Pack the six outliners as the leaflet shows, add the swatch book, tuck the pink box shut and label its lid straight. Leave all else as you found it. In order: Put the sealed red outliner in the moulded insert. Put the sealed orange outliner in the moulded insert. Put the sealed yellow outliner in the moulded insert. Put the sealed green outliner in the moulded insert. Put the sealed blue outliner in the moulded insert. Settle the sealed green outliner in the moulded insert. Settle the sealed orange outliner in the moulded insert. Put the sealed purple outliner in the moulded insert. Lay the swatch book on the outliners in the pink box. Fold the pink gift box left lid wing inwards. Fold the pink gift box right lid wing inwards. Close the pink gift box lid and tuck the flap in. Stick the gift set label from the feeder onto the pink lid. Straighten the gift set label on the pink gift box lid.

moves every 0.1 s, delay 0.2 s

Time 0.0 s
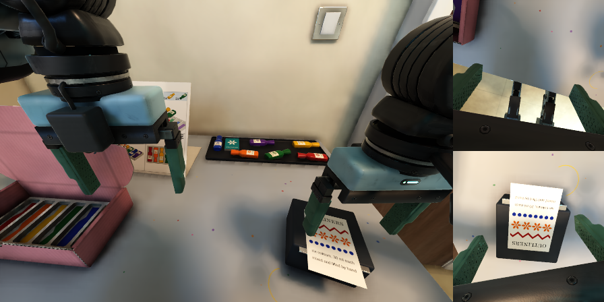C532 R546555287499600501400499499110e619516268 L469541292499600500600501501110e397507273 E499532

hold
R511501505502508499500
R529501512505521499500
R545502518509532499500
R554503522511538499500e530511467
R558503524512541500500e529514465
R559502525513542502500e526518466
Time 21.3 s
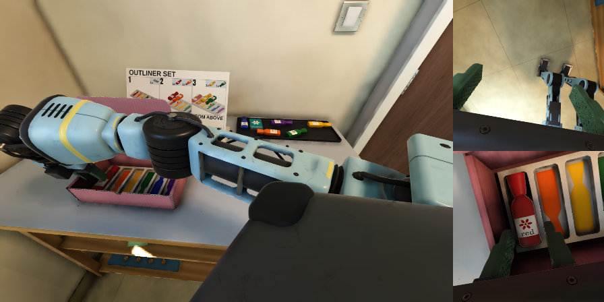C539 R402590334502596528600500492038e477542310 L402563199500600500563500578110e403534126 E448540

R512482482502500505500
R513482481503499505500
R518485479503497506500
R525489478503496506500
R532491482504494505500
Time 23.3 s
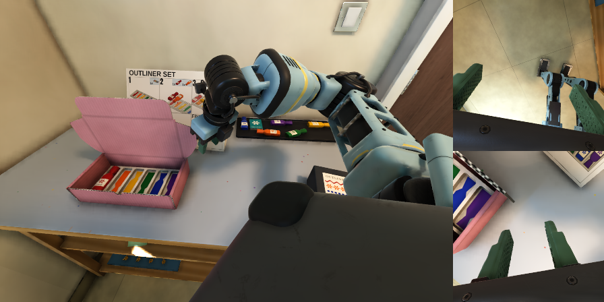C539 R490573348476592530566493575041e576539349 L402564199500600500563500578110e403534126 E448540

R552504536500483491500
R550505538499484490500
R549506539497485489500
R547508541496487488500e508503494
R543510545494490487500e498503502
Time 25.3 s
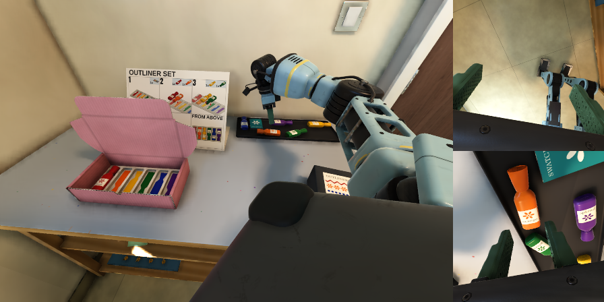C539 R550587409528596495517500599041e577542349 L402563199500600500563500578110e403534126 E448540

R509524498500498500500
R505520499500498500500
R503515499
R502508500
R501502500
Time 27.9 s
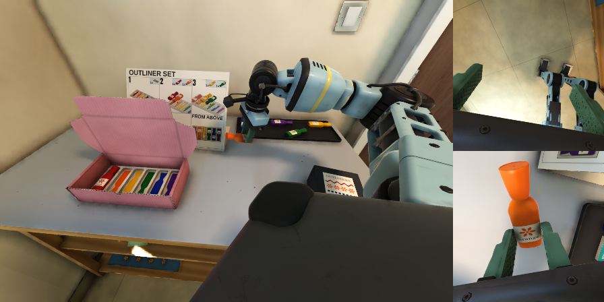C539 R516583370485597518469478593032e596542339 L402563199500600500563500578110e402534126 E448540

R459487455508478501500e473496515 Le501500500
R458487458509477499500e461493520
R453489465508477496500e447492522
R448493472507479493500e433491521
R443497480507481492500
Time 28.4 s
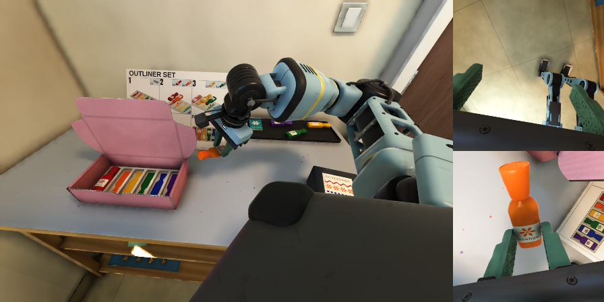C539 R493577347474593525436464568032e584541346 L402564199500600500563500578110e402534126 E448540

R441501487506483491500
R440504494504485490500
R440506499503486490500
R440508503503488490500
R440509505503489490500
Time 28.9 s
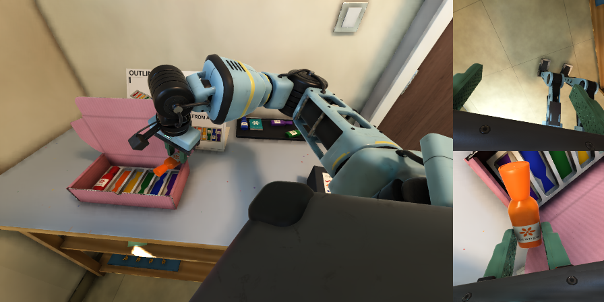C539 R462577339482595526412472539032e546537353 L402564199500600500563500578110e402534126 E448540

R441509506502489490500
R444509507502490490500
R449508507501491491500
R455507507501492493500
R461506506501493494500
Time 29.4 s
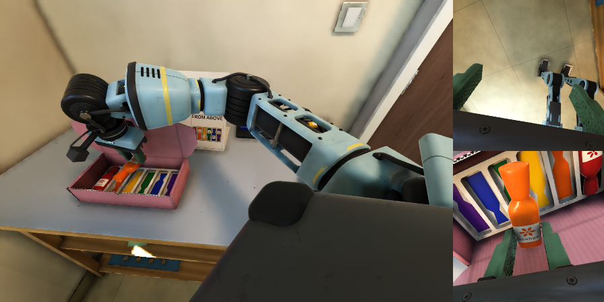C539 R430581342496596527402490520032e510537343 L402564199500600500563500578110e402534126 E448540

R469505505501495495500
R479503504500496497500
R491501503500498499500
R498500503
hold
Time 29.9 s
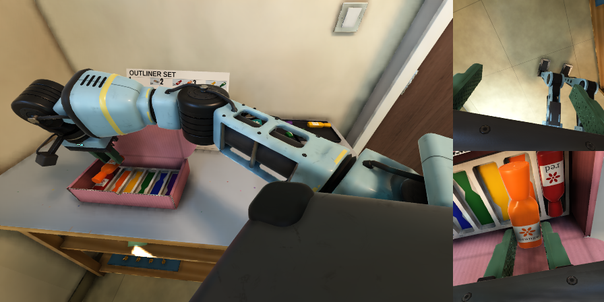C539 R413584344503596528400500509032e489537326 L402564199500600500563500578110e402534126 E448540

hold
R500514501
R499527501
R499530501
R499525501
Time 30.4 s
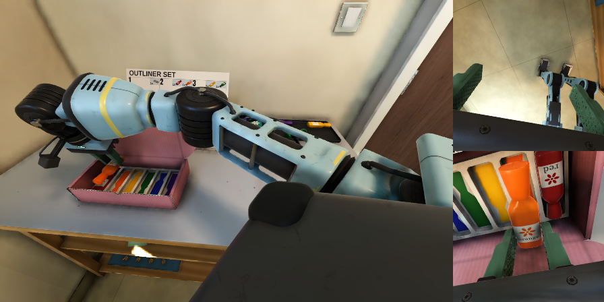C539 R413588345502596528400500509032e488538325 L402564199500600500563500578110e402534126 E448540

R500521501
R500516502
R500508502
R500503502
hold
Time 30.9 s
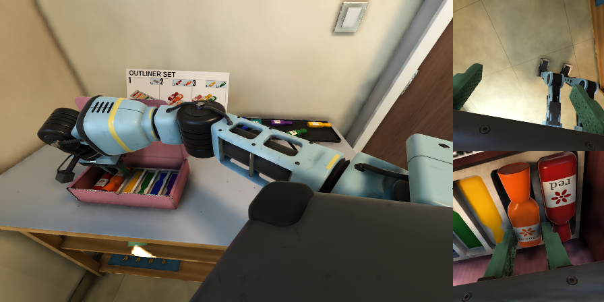C539 R413599346502596528400500509033e488545325 L402564199500600500563500578110e402534126 E448540

R500501501500500500510
R500501501500500500507
hold
hold
hold
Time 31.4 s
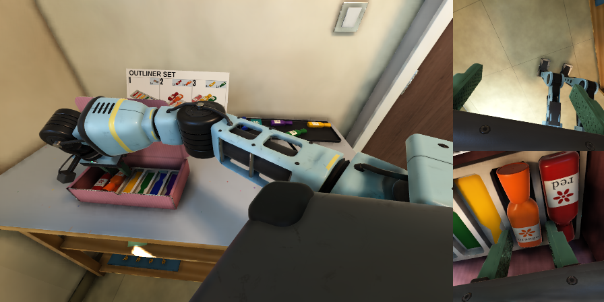C539 R413599346502596528400500509039e488545325 L402564199500600500563500578110e402534126 E448540

hold
R500487498
R502473496500501500500
R513467493501508503500
R526469490501516506500
R537475490500522508500
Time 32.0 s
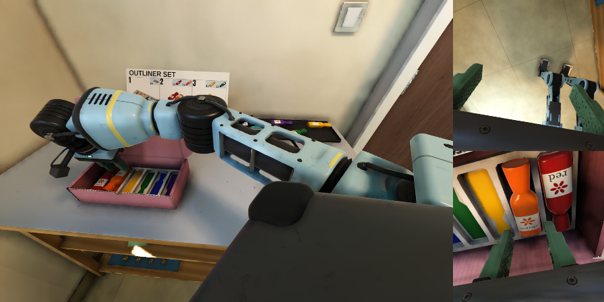C539 R414592345502596528401499511039e488542325 L402564199500600500563500578110e402534126 E448540

R544482489499525510500e543491533
R549488488499529511503
R556490487499533512500
R561490488498536514500
R564493491497538515500
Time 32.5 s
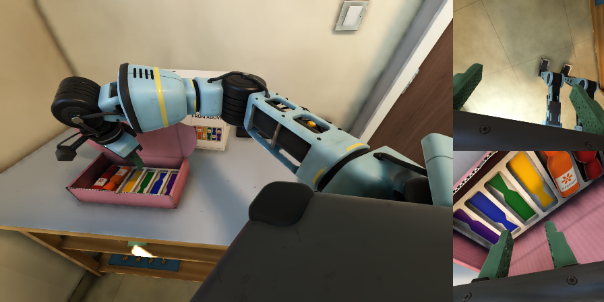C539 R436580338497596528417482553042e508536341 L402563199500600500563500578110e402534126 E448540

R565495495496540515500
R565497501495541515500
R565497509495540515500e570504507
R563498517494540515500e578504501
R561500523493540515503e581505493
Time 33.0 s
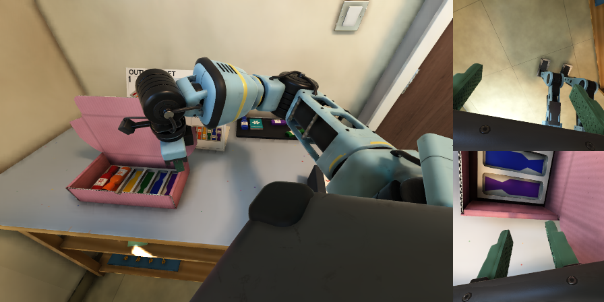C539 R470577336489596528480471594042e541538352 L402563199500600500563500578110e402534126 E448540

R559502529492539514500e581505484
R555501534492537514500
R552502538492535514500
R550504541492534513500
R549504543492534511500
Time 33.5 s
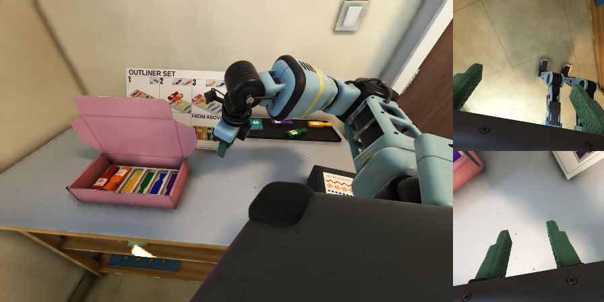C539 R502577351481595525554489583045e583540346 L402563199500600500563500578110e402534126 E448540

R549503543491534510500
R549504542490534509500
R549504542490535507503e521501481
R550504541490536505500e513503487
R551504540491537503500e508503492
